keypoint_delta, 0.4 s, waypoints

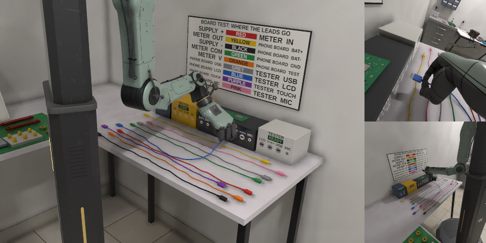R 191 598 1293, 21 96 17, 61 1 -79, 0, tips 22 44 129, 25 61 131, 8 54 76, -13 52 68. Base. Camera 643, 1 38 93, 100 -3 0

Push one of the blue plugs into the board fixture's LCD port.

R500504502499500502499500502t501504498i501495497m500499502r500499501 B500500500
